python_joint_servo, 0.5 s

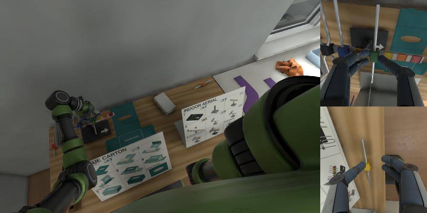R joints 97 -10 100 47 -95 85, 141 -532 835, 12 0 -99, -99 0 -12, 36, tips 0 -27 145, 12 26 147, -12 26 146. L joints 5 19 86 37 -104 95, 578 212 938, 0 7 -100, 2 -100 -7, 20, tips 0 19 144, 12 -18 146, -12 -18 146. Torso joints 719. Base. Camera 95 -25 1708, 47 -18 -87, -36 -93 0
right.servo_j([1.692, -0.175, 1.748, 0.817, -1.663, 1.492])
right.gripper.move(0.036)
right.move_thumb(0.000, -0.027, 0.145)
right.move_index(0.012, 0.026, 0.147)
right.move_middle(-0.012, 0.026, 0.146)
left.servo_j([0.095, 0.327, 1.495, 0.651, -1.813, 1.662])
left.gripper.move(0.020)
left.move_thumb(0.000, 0.019, 0.144)
left.move_index(0.012, -0.018, 0.146)
left.move_middle(-0.012, -0.018, 0.146)
torso.move(0.719)
base.move(0.000, 0.000, 0.000)

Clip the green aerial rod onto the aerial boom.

right.move_index(0.012, 0.025, 0.147)
right.move_middle(-0.012, 0.027, 0.147)
left.servo_j([0.127, 0.333, 1.506, 0.772, -1.829, 1.686])
left.gripper.move(0.023)
left.move_thumb(0.000, 0.020, 0.146)
left.move_index(0.012, -0.020, 0.147)
left.move_middle(-0.012, -0.020, 0.147)
